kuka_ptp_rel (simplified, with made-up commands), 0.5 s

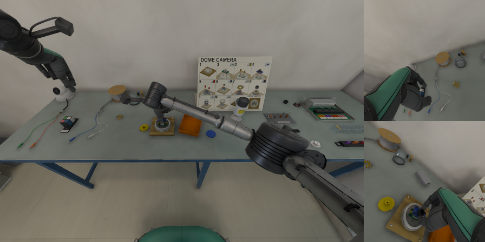R joints 79 5 -72 80 26 -86 68, 599 92 776, 1 0 -100, 100 -1 1, 7, tips 15 30 124, 16 60 125, 7 44 66, -10 41 58, -22 41 53. L joints 85 68 -50 104 56 -93 55, 581 383 954, 0 0 -100, -87 -49 0, 14, tips 15 -26 125, 15 -67 126, 6 -43 75, -10 -40 66, -22 -39 60. Torso joints 144. Base. Head 0 32. Camera 201 0 1179, 68 0 -73, 0 -100 0

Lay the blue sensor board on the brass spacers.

R: PTP_REL {A1 -0.71, A2 0.01, A3 -0.39, A4 -0.28, A5 -0.60, A6 0.70, A7 0.28}
R: GRIP(0.0)
L: GRIP(13.8)
